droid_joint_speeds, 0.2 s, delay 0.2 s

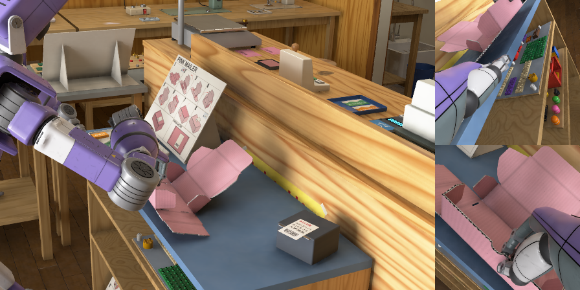R joints 79 36 -70 123 39 -89 66, 429 -41 882, -17 2 -98, 97 20 -16, 0, tips 17 40 123, 22 54 124, 5 50 125, -12 46 121. L joints 23 79 -37 99 142 -30 -98, 371 313 771, 13 -20 -97, -51 82 -24, 28, tips 56 -104 74, 26 -140 101, 4 -153 102, -18 -145 98. Torso joints 431. Base. Camera -124 -1613 1670, 41 83 -37, 90 -43 3

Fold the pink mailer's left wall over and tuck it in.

[-0.06, 0.04, -0.04, 0.08, -0.15, 0.05, 0.05, 1.00, 0.000, 0.000, 0.000, 0.000, 0.000, 0.000, 0.000, 0.000, 0.000, 0.000, 0.000, 0.000, 0.36, -0.14, -0.26, 0.03, -0.41, 0.06, 0.44, 0.71, 0.000, 0.000, 0.000, 0.000, 0.000, 0.000, 0.000, 0.000, 0.000, 0.000, 0.000, 0.000, -0.002, 0.000, 0.000, 0.00]
